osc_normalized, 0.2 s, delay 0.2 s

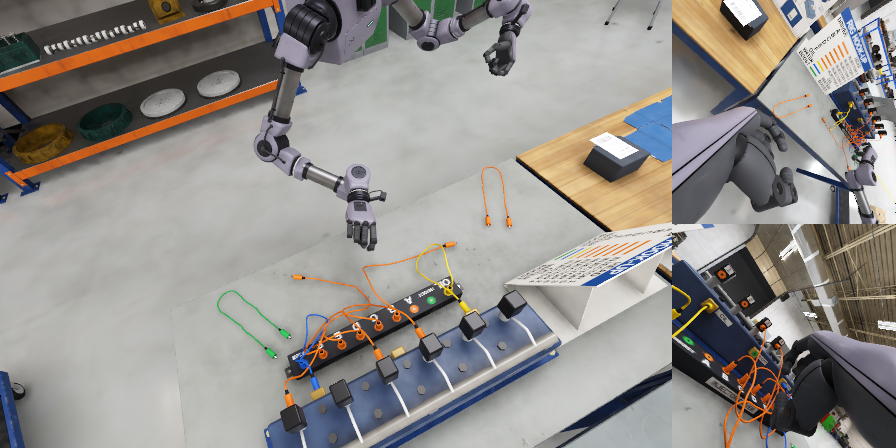R 379 -569 137, 25 -69 -68, 53 -49 69, 12, tips 16 27 108, 23 65 110, 5 43 74, -11 40 66, -27 37 60. L 452 200 271, -49 -86 -18, -67 24 70, 12, tips 15 -28 109, 23 -65 110, 5 -44 74, -11 -40 66, -27 -38 59. Base. Camera 647 -965 893, -41 46 -79, 84 52 -13

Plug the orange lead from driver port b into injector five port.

[0.000, 0.000, 0.000, 0.000, 0.000, 0.000, 0.73, 0.000, 0.000, 0.000, 0.000, 0.000, 0.000, 0.000, 0.000, 0.000, 0.000, 0.000, 0.000, 0.000, 0.000, 0.000, 0.000, 0.000, 0.000, 0.000, 0.000, 0.000, 0.75, 0.000, 0.000, 0.000, 0.000, 0.000, 0.000, 0.000, 0.000, 0.000, 0.000, 0.000, 0.000, 0.000, 0.000, 0.000, 0.003, 0.000, 0.000]
